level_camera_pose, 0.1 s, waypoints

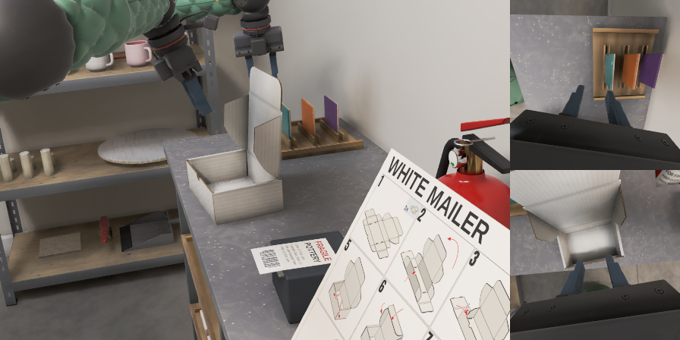R -124 320 1202, 33 94 11, 33 -1 -94, 40. L -3 360 1532, 8 99 11, 100 -7 -2, 40. Base. Camera 1331, -3 36 93, 100 7 0
R469580550533594511533499406040 L499590633508599511600493498040 B500500500

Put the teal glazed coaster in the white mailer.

R469580550532594512533500406040 L506589638503600505599496512040
